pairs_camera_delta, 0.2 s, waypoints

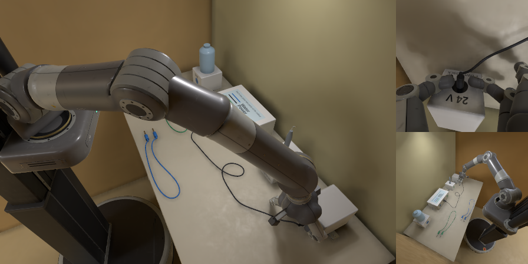R 323 280 779, 33 66 68, -41 -54 73, 24, tips 0 -26 158, 30 108 169, 0 22 160, -30 108 170. Base. Camera 816, -3 -69 -72

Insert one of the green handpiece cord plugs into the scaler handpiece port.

position x=+0 y=+0 z=+0 rotation rx=-0.4 ry=-0.7 rz=+0.6 grip=+1 thumb thumb_x=+0 thumb_y=+1 thumb_z=+1 index index_x=+0 index_y=+13 index_z=-9 middle middle_x=+0 middle_y=+2 middle_z=+0 ring ring_x=+0 ring_y=+13 ring_z=-10 | base forward=+0 left=+0 turn_left=+0.0
